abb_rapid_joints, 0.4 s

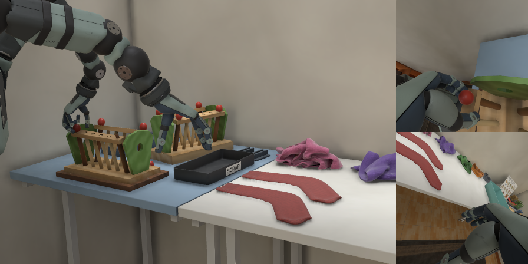R joints 164 49 12 111 39 -7 -42, 502 -358 253, -1 0 -100, 100 0 -1, 81, tips 13 -10 103, 18 89 104, 3 90 105, -11 90 102. L joints 148 3 -21 122 13 -48 154, 322 382 168, 20 16 -97, 98 -2 20, 35, tips 13 -16 104, 20 -65 106, 5 -63 105, -8 -34 55. Torso joints 724. Base. Camera 259 -1486 531, 23 95 -21, 97 -25 -4
T_ROB_R: MoveAbsJ [163.8,49.4,12.3,110.9,38.6,-7.1,-41.8], vmax, fine, tool0;
T_ROB_R: g_MoveTo 80.6;
T_ROB_R: Set_thumb [12.5,-10.4,103.3];
T_ROB_R: Set_index [17.7,89.0,104.3];
T_ROB_R: Set_middle [3.3,89.6,105.3];
T_ROB_R: Set_ring [-10.5,89.9,102.2];
T_ROB_L: MoveAbsJ [148.3,3.2,-20.6,121.9,12.9,-47.8,153.8], vmax, fine, tool0;
T_ROB_L: g_MoveTo 35.0;
T_ROB_L: Set_thumb [12.6,-16.2,104.3];
T_ROB_L: Set_index [20.1,-64.7,105.8];
T_ROB_L: Set_middle [5.0,-62.8,105.2];
T_ROB_L: Set_ring [-8.2,-33.5,55.4];
Set_torso [723.8];
Set_base [0.0,0.0,0.0];

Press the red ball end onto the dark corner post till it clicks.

T_ROB_R: MoveAbsJ [163.7,49.5,12.3,110.7,38.5,-7.1,-41.9], vmax, fine, tool0;
T_ROB_L: MoveAbsJ [150.1,2.5,-20.6,122.4,13.0,-49.1,153.5], vmax, fine, tool0;
T_ROB_L: g_MoveTo 31.9;
T_ROB_L: Set_thumb [12.8,-15.5,104.2];
T_ROB_L: Set_index [19.1,-58.9,104.8];
T_ROB_L: Set_middle [5.0,-62.5,104.7];
T_ROB_L: Set_ring [-8.2,-33.5,55.5];
